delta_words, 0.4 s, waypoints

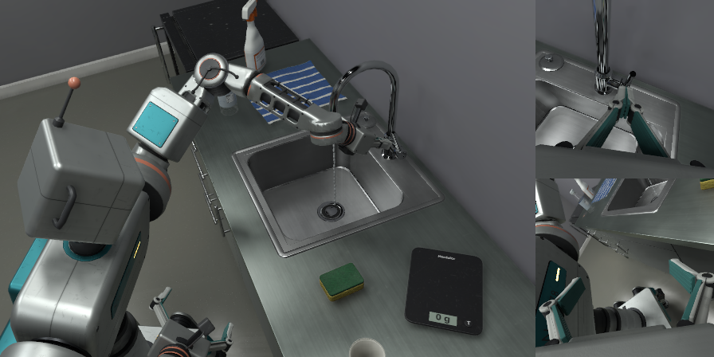R -255 957 595, 6 48 87, 81 49 -32, 144. L 237 965 1105, 67 62 42, 53 0 -85, 0. Camera 1994, -7 69 72, 99 11 0

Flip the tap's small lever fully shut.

R right 0 open 1 L right 33 up 7 away 12 tipaway 0
